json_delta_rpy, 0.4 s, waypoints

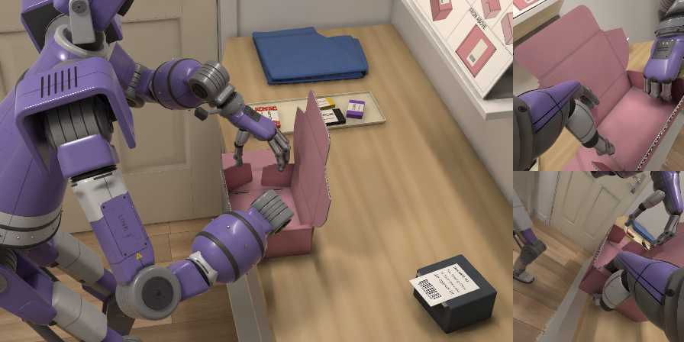R 389 -118 771, 0 0 -100, 4 100 0, 13, tips 15 34 122, 21 62 124, 4 62 125, -13 63 121. L 434 61 867, 6 -9 -99, -91 42 -9, 82, tips 15 2 124, 21 -95 125, 4 -95 125, -13 -96 122. Base. Camera 143 -1427 2023, 15 78 -61, 98 -18 0

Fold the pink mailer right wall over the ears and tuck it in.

{"right": {"position": {"x": 0.2, "y": 0.1, "z": -0.2}, "grip": 0.10, "thumb": {"thumb_x": 0.1, "thumb_y": 1.8, "thumb_z": 0.2}, "index": {"index_x": -0.2, "index_y": -1.3, "index_z": -0.6}, "middle": {"middle_x": 0.0, "middle_y": -0.1, "middle_z": -0.3}, "ring": {"ring_x": 0.0, "ring_y": 0.1, "ring_z": 0.0}}, "left": {"position": {"x": 2.9, "y": 45.0, "z": -11.1}, "rotation": {"roll": 3.8, "pitch": 3.2, "yaw": 16.4}, "thumb": {"thumb_x": 0.1, "thumb_y": -0.8, "thumb_z": 0.0}, "index": {"index_x": 0.0, "index_y": -0.2, "index_z": 0.0}, "middle": {"middle_x": 0.0, "middle_y": -0.2, "middle_z": 0.0}, "ring": {"ring_x": 0.0, "ring_y": -0.2, "ring_z": 0.0}}, "base": {"forward": 0.1, "left": 0.0, "turn_left": 0.0}}
